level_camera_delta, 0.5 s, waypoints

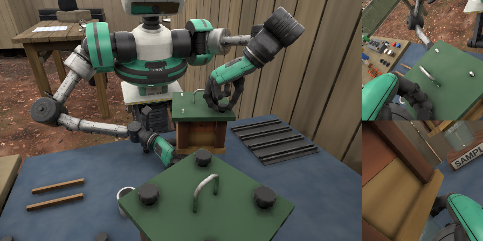R 49 455 559, 97 21 13, 13 0 -99, 79, tips 15 -3 124, 24 91 126, 6 90 125, -10 43 56, -22 42 51. L 109 261 516, 0 100 -1, 98 0 -19, 18, tips 15 -28 124, 24 -60 125, 6 -62 125, -10 -42 56, -22 -42 51. Base. Camera 513, 0 51 86, 100 0 0

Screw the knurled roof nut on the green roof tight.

R500500500500500500485t502535499i499483500m500483498r500499500l501499501 L501500501500532500485t501474491i497513495m499513494r500500500l500500500 B500500500
